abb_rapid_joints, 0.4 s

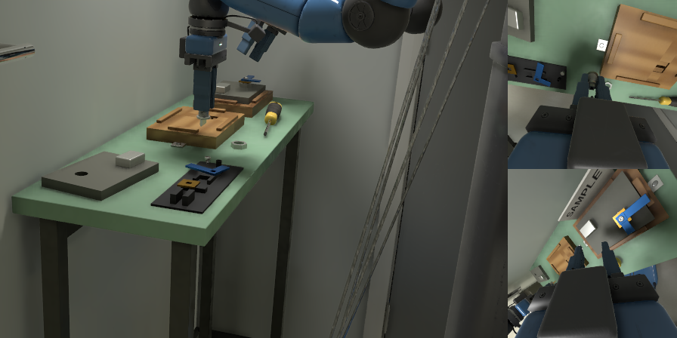R joints 42 -11 118 25 -92 7, 391 -369 135, 45 16 -88, -59 -68 -43, 35. L joints -32 11 91 -1 -102 22, 441 -6 93, 0 1 -100, -17 -99 -1, 17. Torso joints 820. Base. Camera 275 1188 376, 5 -95 -32, -99 -8 6
T_ROB_R: MoveAbsJ [41.9,-10.9,118.4,24.8,-92.4,6.7], vmax, fine, tool0;
T_ROB_R: g_MoveTo 35.0;
T_ROB_L: MoveAbsJ [-31.8,11.0,91.2,-0.5,-102.4,22.1], vmax, fine, tool0;
T_ROB_L: g_MoveTo 17.1;
Set_torso [819.5];
Set_base [0.0,0.0,0.0];

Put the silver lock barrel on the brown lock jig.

T_ROB_R: MoveAbsJ [42.0,-10.9,118.4,24.8,-92.4,6.6], vmax, fine, tool0;
T_ROB_L: MoveAbsJ [-41.8,22.1,75.1,0.1,-97.0,32.3], vmax, fine, tool0;
T_ROB_L: g_MoveTo 9.6;
Set_base [0.0,0.1,0.0];
